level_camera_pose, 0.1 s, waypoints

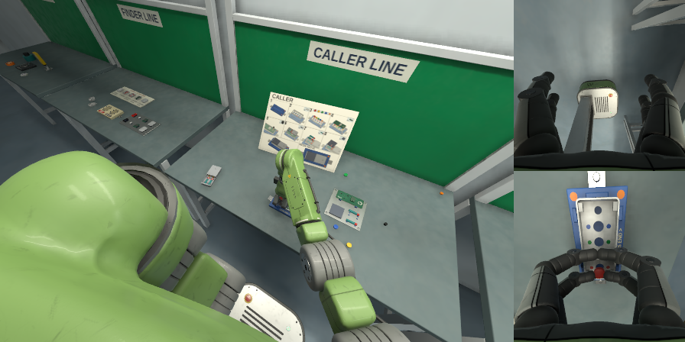R 119 701 392, 5 100 -3, -53 0 -85, 0, tips 18 -8 130, 18 5 130, -18 13 131, -18 -14 131. L -492 642 259, 0 100 0, 61 0 79, 126, tips 18 74 147, 18 -74 147, -18 -74 147, -18 74 147. Base. Camera 738, 0 78 62, 100 0 0
R530675348505600497447500415000t500500500i500500500m500500500r500500500 L377661315500600500561500579126t500500500i500500500m500500500r500500500 B500500500

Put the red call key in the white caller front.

R530677348504600498447501415001t500501499i500496499m500496498r500504498 L377660315
